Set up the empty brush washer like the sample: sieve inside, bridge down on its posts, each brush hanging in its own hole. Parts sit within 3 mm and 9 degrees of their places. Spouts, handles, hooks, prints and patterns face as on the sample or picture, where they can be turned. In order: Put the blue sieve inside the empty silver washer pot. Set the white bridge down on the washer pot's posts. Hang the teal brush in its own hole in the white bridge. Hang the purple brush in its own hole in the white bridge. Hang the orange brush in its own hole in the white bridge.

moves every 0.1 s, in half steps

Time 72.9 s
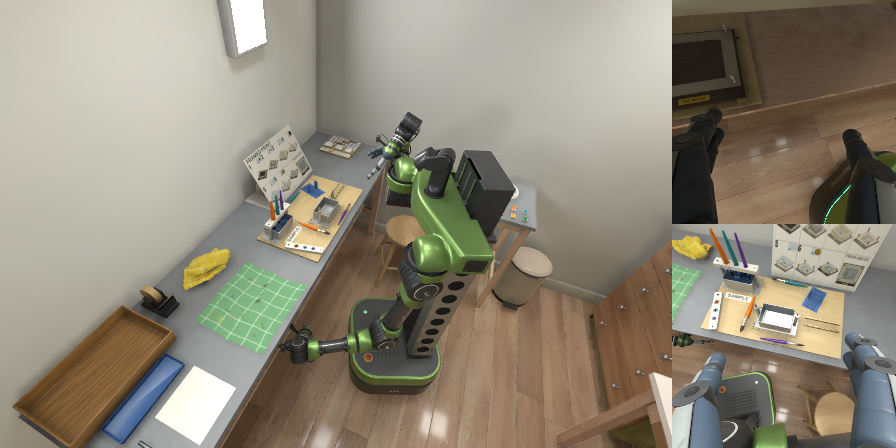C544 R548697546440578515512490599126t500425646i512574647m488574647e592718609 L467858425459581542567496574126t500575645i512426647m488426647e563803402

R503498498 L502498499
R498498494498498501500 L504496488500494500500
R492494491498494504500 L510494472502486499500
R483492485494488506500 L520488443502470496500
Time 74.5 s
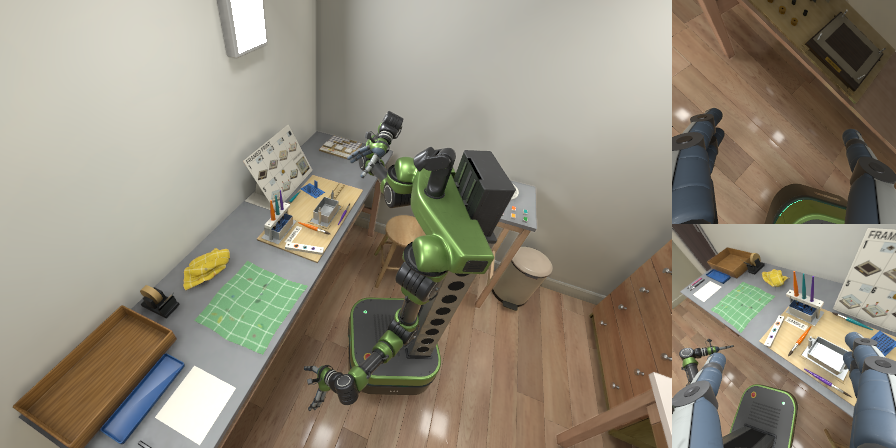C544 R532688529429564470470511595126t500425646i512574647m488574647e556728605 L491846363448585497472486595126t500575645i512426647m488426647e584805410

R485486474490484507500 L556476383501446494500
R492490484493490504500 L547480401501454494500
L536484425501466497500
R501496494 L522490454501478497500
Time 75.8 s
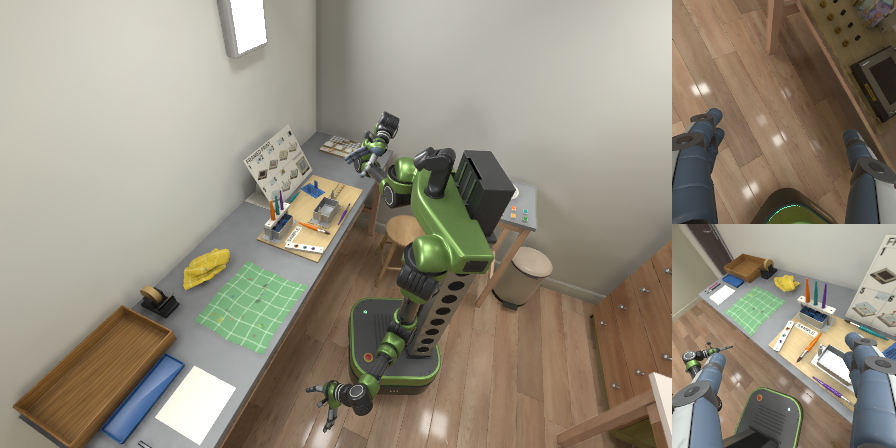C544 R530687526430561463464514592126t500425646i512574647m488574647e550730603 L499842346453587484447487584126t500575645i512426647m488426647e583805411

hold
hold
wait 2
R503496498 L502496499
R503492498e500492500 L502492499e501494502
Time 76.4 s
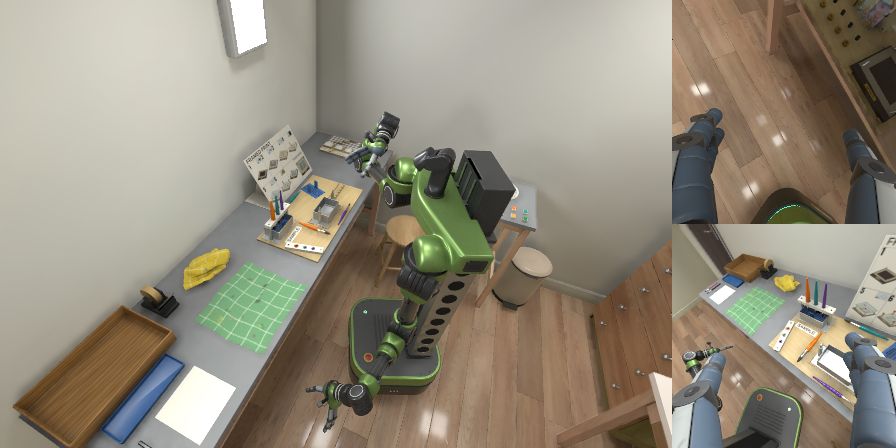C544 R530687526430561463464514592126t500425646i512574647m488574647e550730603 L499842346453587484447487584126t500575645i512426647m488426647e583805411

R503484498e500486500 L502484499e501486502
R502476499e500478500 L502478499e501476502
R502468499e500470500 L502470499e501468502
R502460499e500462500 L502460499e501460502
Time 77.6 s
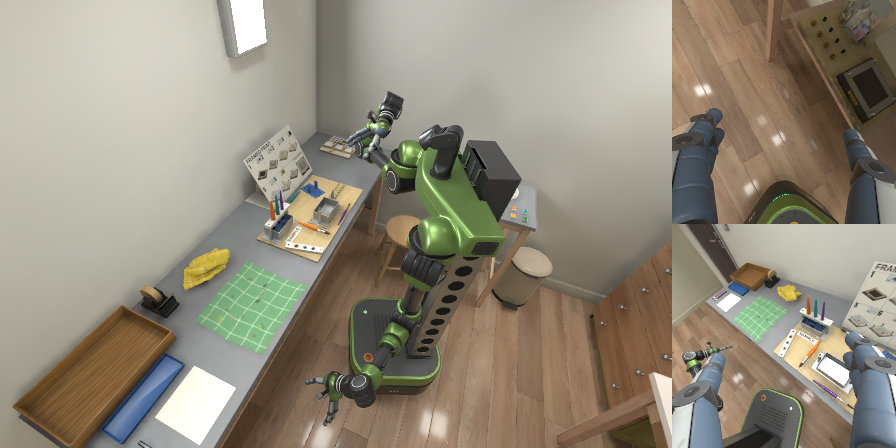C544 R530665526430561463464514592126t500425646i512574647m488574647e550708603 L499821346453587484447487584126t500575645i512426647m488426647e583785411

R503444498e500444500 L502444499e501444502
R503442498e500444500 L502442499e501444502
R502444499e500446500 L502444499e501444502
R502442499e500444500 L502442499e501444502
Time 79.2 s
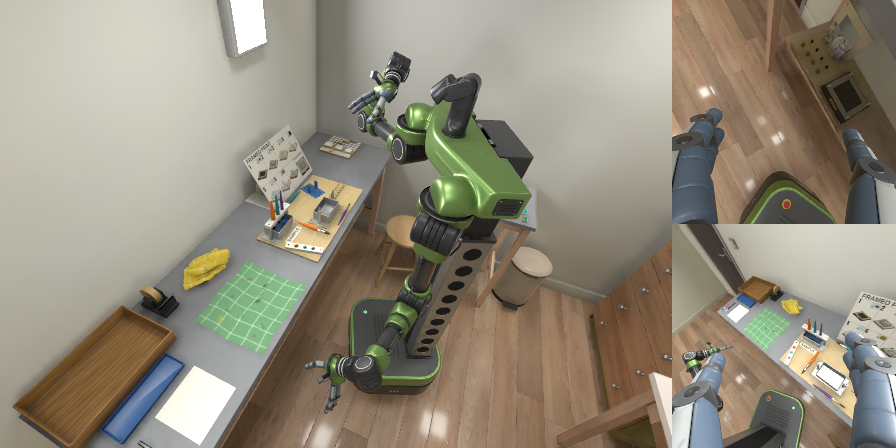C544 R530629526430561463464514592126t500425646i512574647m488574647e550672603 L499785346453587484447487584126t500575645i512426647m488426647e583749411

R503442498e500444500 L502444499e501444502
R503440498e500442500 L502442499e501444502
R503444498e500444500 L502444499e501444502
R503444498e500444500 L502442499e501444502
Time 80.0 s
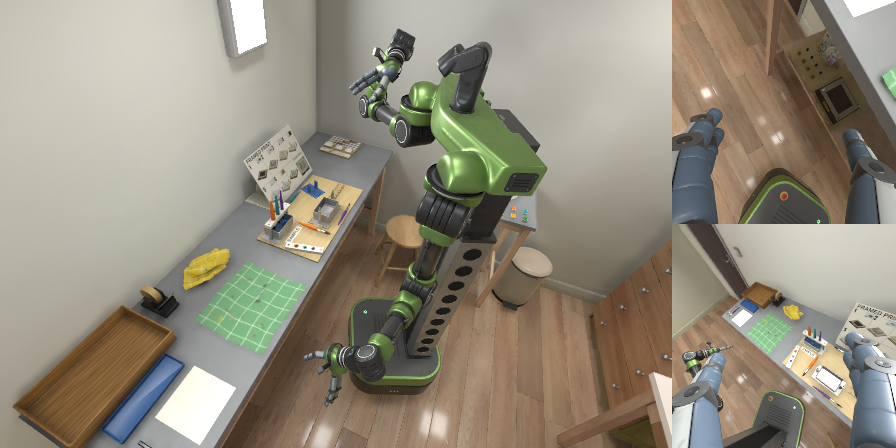C544 R530611526430561463464514592126t500425646i512574647m488574647e550654603 L499766346453587484447487584126t500575645i512426647m488426647e583731411

R503444498e500444500 L502444499e501444502
R503444498e500444500 L502444499e501444502
R503442498e500442500 L503442498e501444502
R503442498e500442500 L503444498e501444502
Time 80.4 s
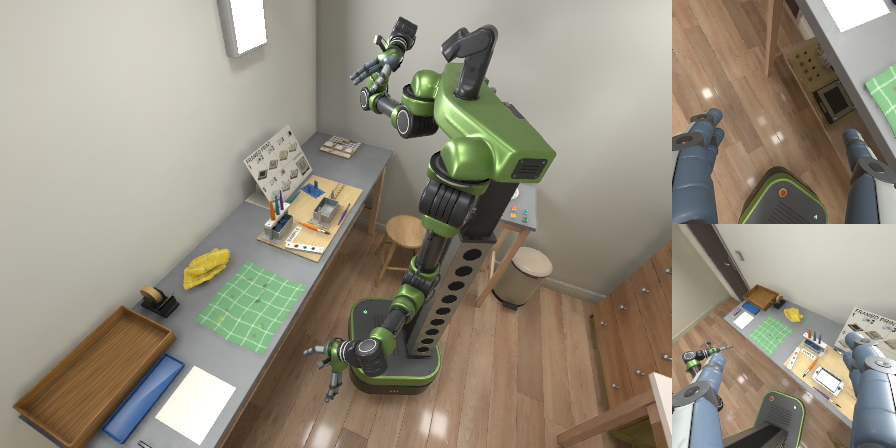C544 R530602526430561463464514592126t500425646i512574647m488574647e550645603 L499758346453587484447487584126t500575645i512426647m488426647e583722411

R503444498e500444500 L503446498e501444502
R503444498e500446500 L502446499e501444502
R503446498e499448498 L502448499e501444502
R503450498e499454498 L502452499e501444502
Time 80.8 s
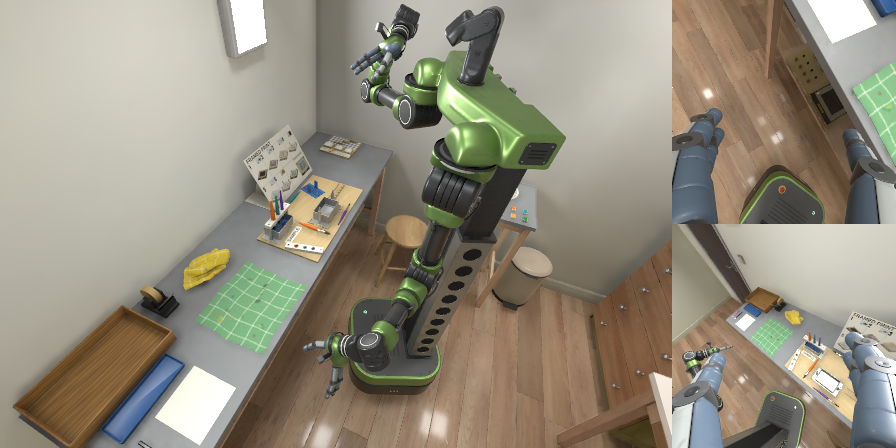C544 R530593526430561463464514592126t500425646i512574647m488574647e550636603 L499749346453587484447487584126t500575645i512426647m488426647e583713411

R503458498e501460497 L502460499e501448502
R503468498e501470497 L502468499e501460502
R503476498 L502476499e501472502
hold
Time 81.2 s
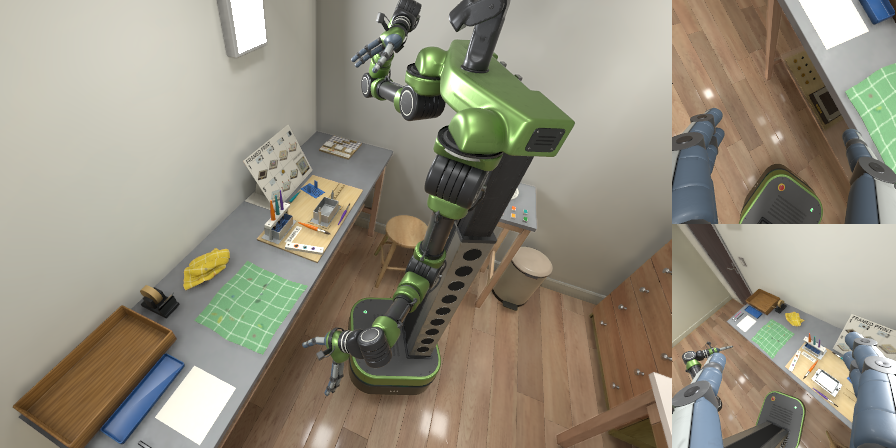C544 R530588526430561463464514592126t500425646i512574647m488574647e550631603 L499743346453587484447487584126t500575645i512426647m488426647e583705411

hold
hold
L502496496
hold
R505496497
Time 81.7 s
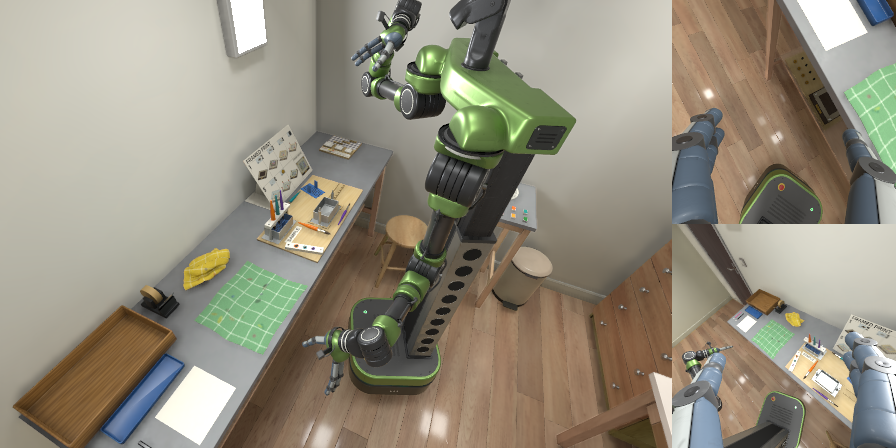C544 R530587527430561463464514592126t500425646i512574647m488574647e550630603 L499743346453587484447487584126t500575645i512426647m488426647e583705411

L502498499
hold
B501498495
B503494484
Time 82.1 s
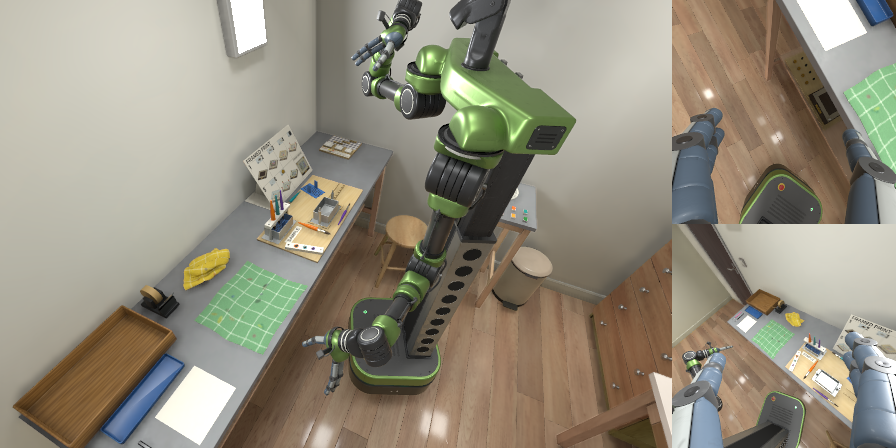C544 R530586527429561464465514593126t500425646i512574647m488574647e551630603 L498742347453587484447487584126t500575645i512426647m488426647e583705411

B507488469
B509483456
B511479445
B513476436
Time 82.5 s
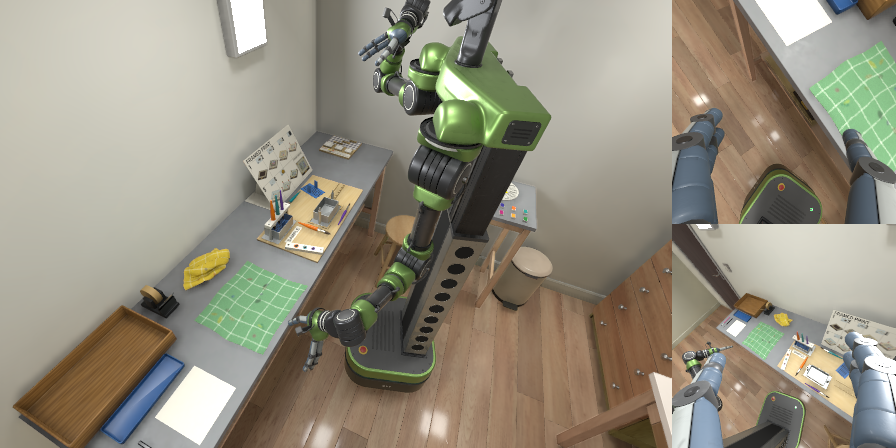C544 R536586541425561473477514596126t500425646i512574647m488574647e566630615 L481743367451587490458486590126t500575645i512426647m488426647e573705421

B514473431
B514472429
R506498497 B513473430
B512476434
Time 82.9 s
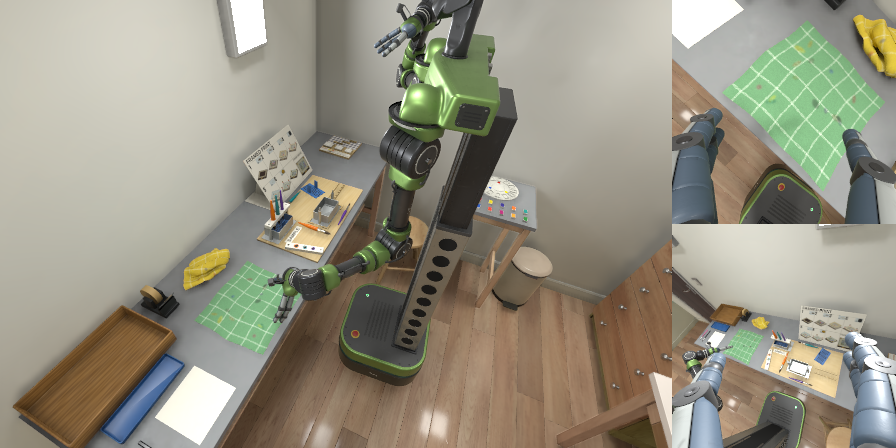C544 R549587567421561489498514599126t500425646i512574647m488574647e595630631 L458742407450587501478487597126t500575645i512426647m488426647e560705440

B511479442
B510482453
B507487465
B504492479
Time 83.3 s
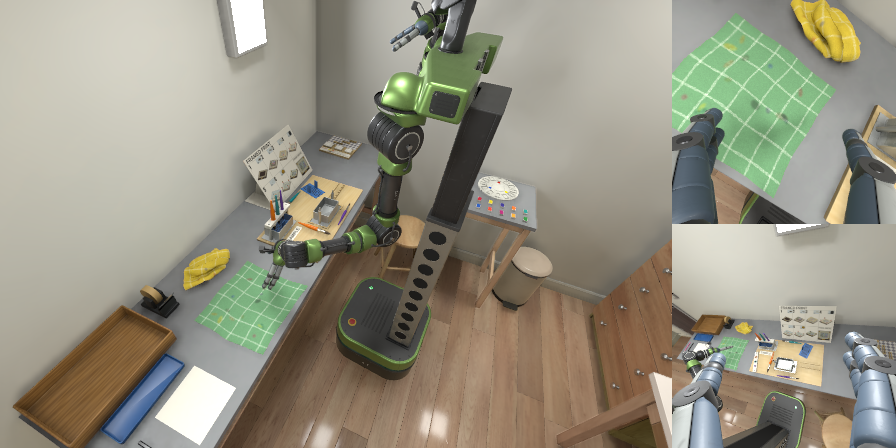C544 R562587581421561501513514598126t500425646i512574647m488574647e616630638 L448742437451587508493487599126t500575645i512426647m488426647e553705454

hold
hold
hold
hold
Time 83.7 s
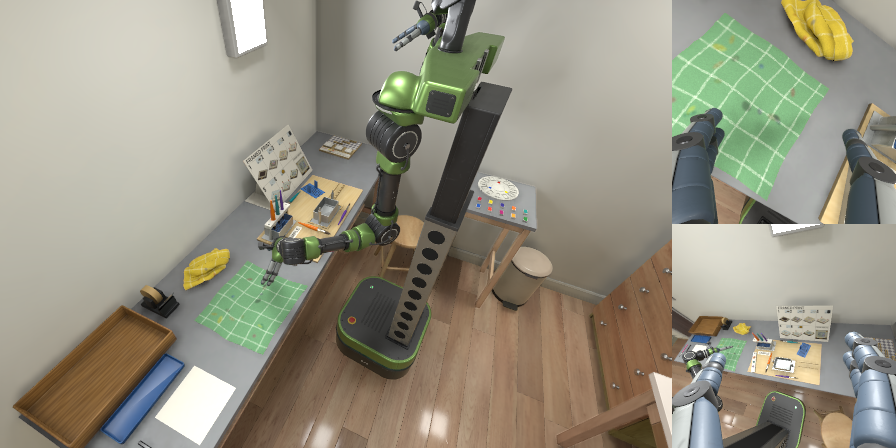C544 R563586581421561503514514598126t500425646i512574647m488574647e618629639 L448742439451587509494487599126t500575645i512426647m488426647e553705455

hold
hold
hold
hold
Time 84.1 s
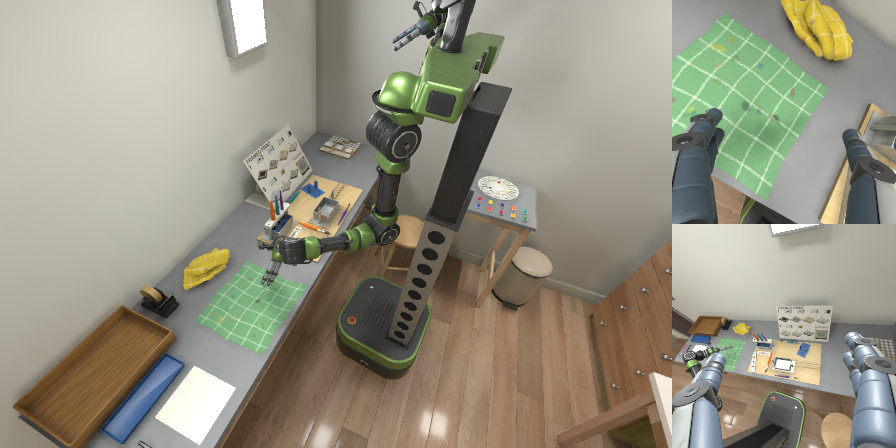C544 R563587582421561502514514598126t500425646i512574647m488574647e618630639 L448742440451587509495487599126t500575645i512426647m488426647e553705455

hold
R491506500487498503500t500501500i500499500m500499500
R479518512473498504500t500510500i500490500m500490500
R457538528451496509500t500512500i500488500m500488500
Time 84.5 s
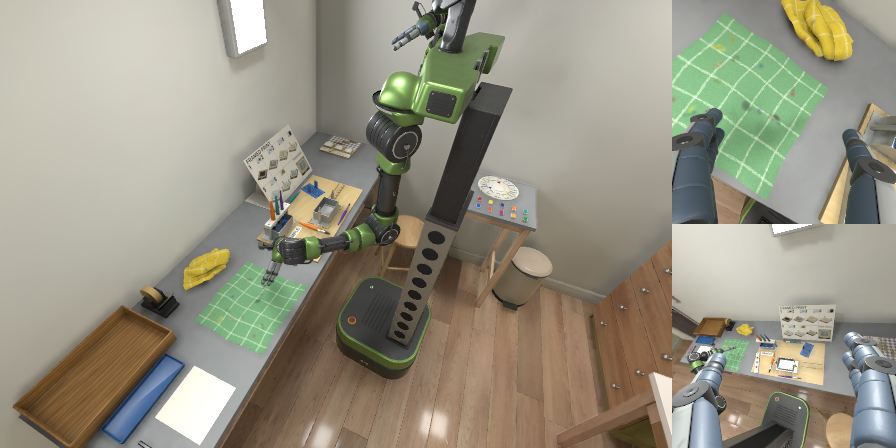C544 R562587582420560499513520597126t500427646i512571647m488571647e615634638 L448742439451587509494487599126t500575645i512426647m488426647e553705455

R437556540432498511500t500511500i500489500m500489500
R419576544418500512500t500510499i500490499m500490499
R410590546412504514500t500511500i500489500m500489500
R406602540414510515500t500511500i500489500m500489500
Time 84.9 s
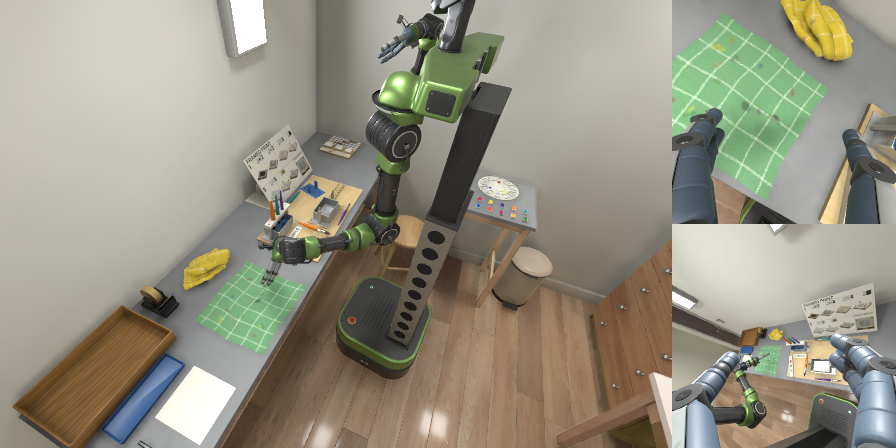C544 R550598589417549475510558581097t500442646i512556647m488556647e599666624 L448742440451587509494487599126t500575645i512426647m488426647e553705455

R406608536418516512500t500512500i500489500m500489500
R407612529421522510500t500504500i500497500m500497500
R408616527424526509500t500516499i500488500m500488500
R410620524429530507500t500501500i500499500m500499500
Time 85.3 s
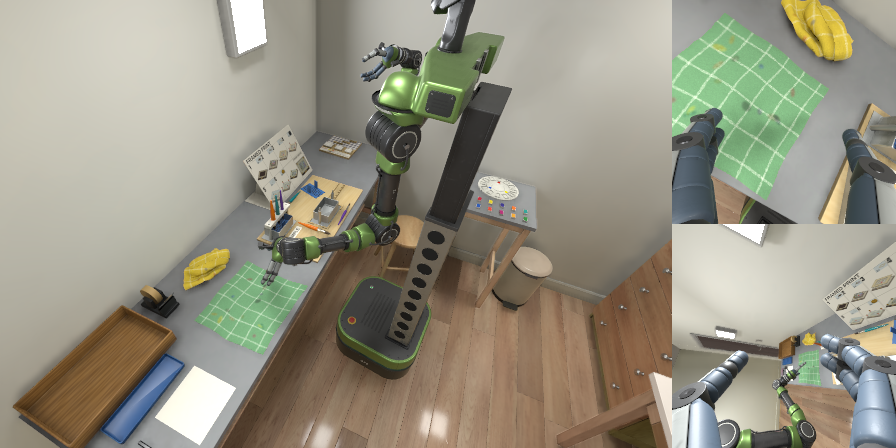C544 R534615595411529465511588546078t500452646i512547647m488547647e593694591 L448742440451587509494487599126t500575645i512426647m488426647e553705455

R410622522430534505500t500515498i500488499m500488499
R414622519434536502500t500496500i500501500m500501500
R415624518435538501500
R419626515436540499500
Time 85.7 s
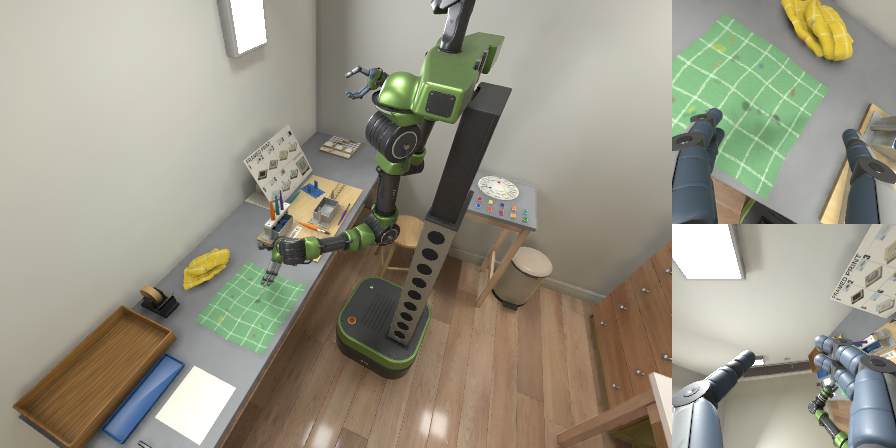C544 R519634598405515473513599507068t500457645i512542647m488542647e597704558 L448742440451587509494487599126t500575645i512426647m488426647e553705455

R421628514436540499500i500503500m500503500
R427630512437542497500
R429632511437544495500
R440628508439544492500
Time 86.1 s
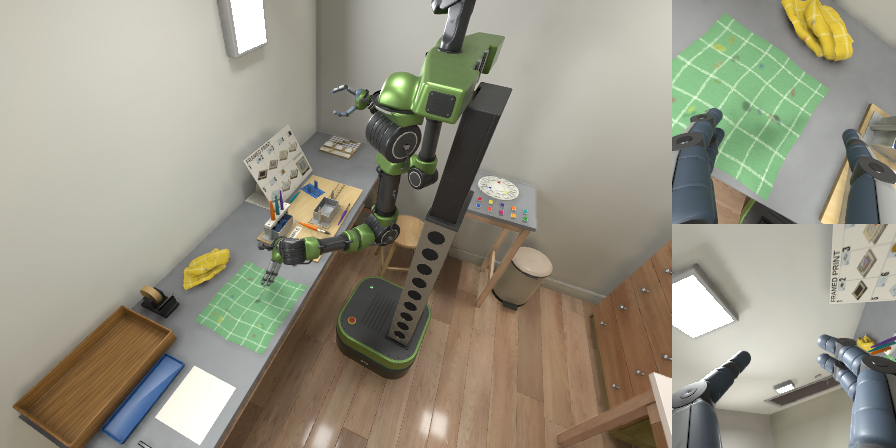C544 R506654600401509490512594469074t500454646i512545647m488545647e608704538 L448742439451587509494487599126t500575645i512426647m488426647e553705455

R450618506445542490500
R461608503449538490500
R469600500454534490500
R475590496458530490500
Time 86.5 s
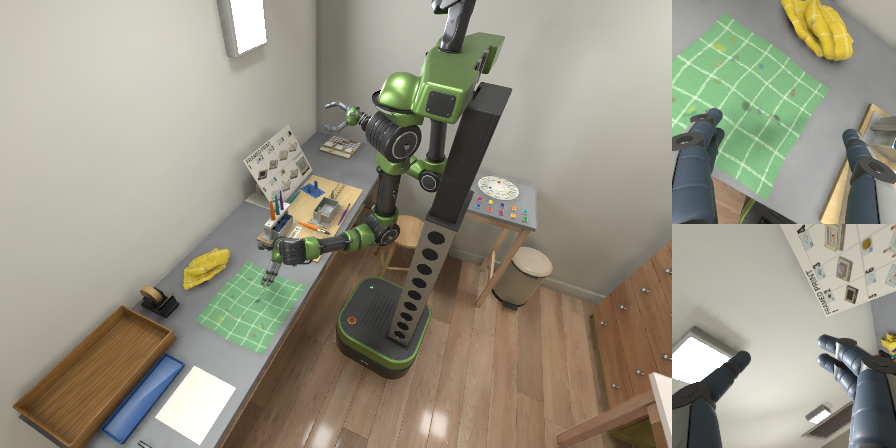C544 R498672601401513507506580441074t500454646i512545647m488545647e619702533 L448742439451587509494487599126t500575645i512426647m488426647e553705455

R481582497462528490500
R484580496462528490500
R485584495459530488500
R487600491452536485500
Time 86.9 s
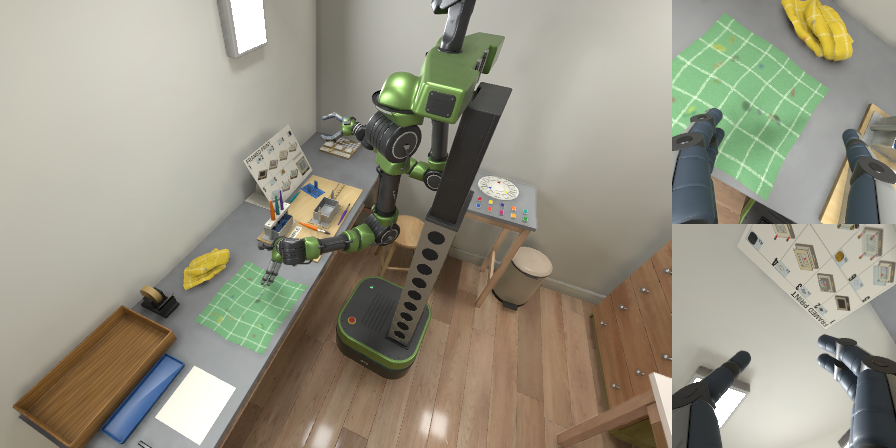C544 R495686601404522519500565424074t500454646i512545647m488545647e623702536 L448742439451587509494487599126t500575645i512426647m488426647e553705455

R488618489443540480500
R489632486437546475500
R490642484431548472500
R494646481428552470500
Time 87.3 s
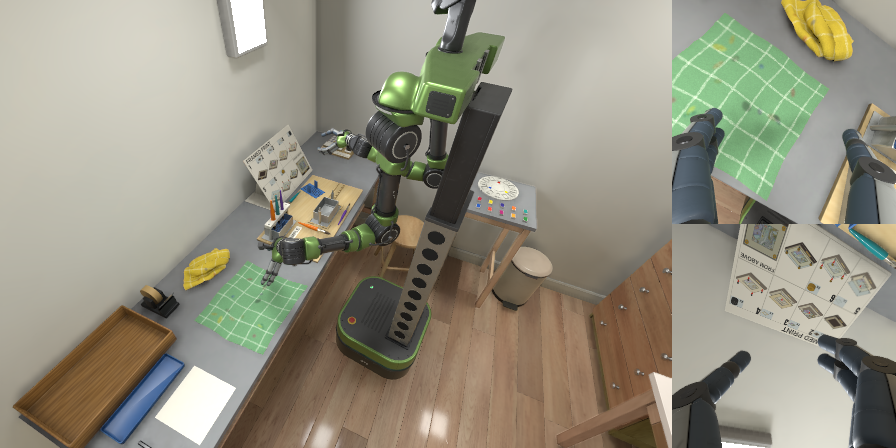C544 R493706600414540530486538408074t500454646i512545647m488545647e620703542 L448742439451587509494487599126t500575645i512426647m488426647e553705455

R495648479427554468500
R497646479426554465500
R498644477426554465500
R500636478430554465500
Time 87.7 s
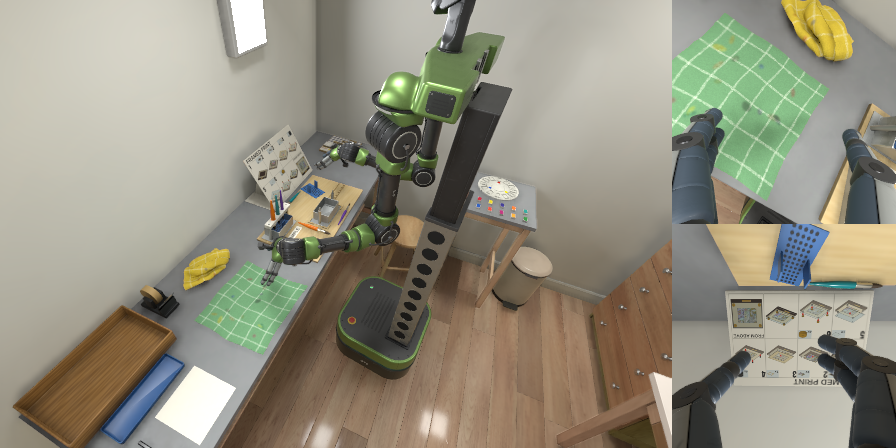C544 R492730597432567531461504408074t500454646i512545647m488545647e607705547 L448742439451587509494487599126t500575645i512426647m488426647e553705455

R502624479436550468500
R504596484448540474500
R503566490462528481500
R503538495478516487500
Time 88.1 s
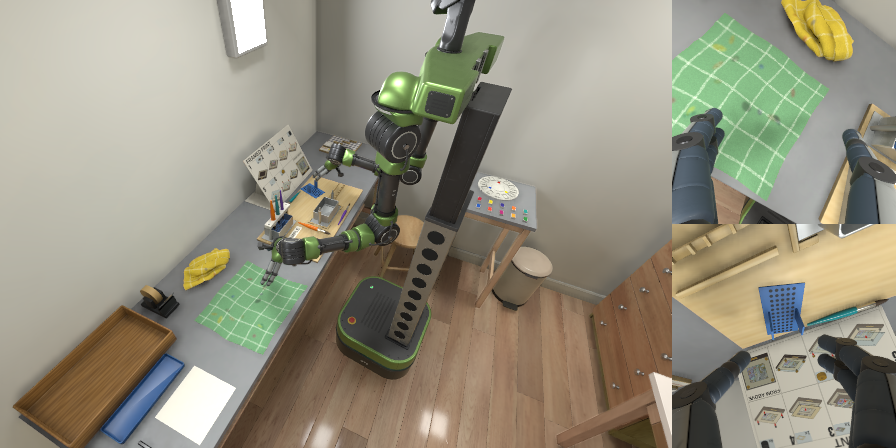C544 R492748594450584522440485421074t500454646i512545647m488545647e594705550 L447743439451587509494487599126t500575645i512426647m488426647e553705455

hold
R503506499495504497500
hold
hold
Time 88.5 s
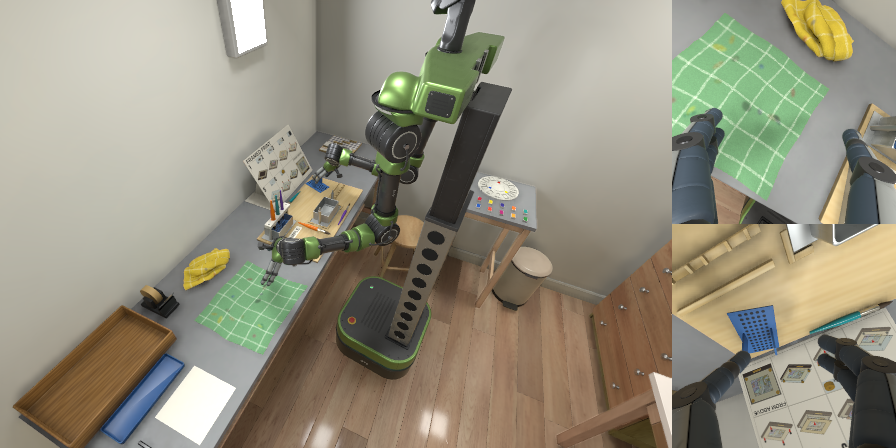C544 R493751594454587519437483425074t500454646i512545647m488545647e591704550 L448742439451587509494487599126t500575645i512426647m488426647e553705455

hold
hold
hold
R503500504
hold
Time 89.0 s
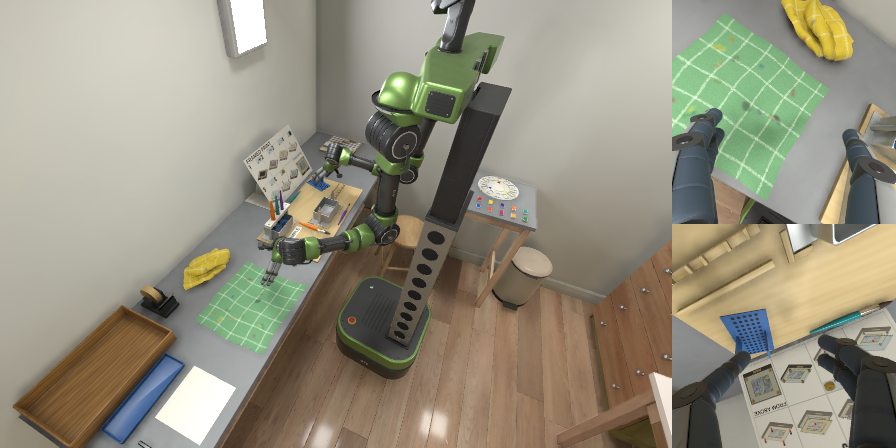C544 R492751594454587519437483425074t500454646i512545647m488545647e591704550 L448742439451587509494487599126t500575645i512426647m488426647e553705455

hold
hold
hold
R497498514496500489500
R491496531491500478500
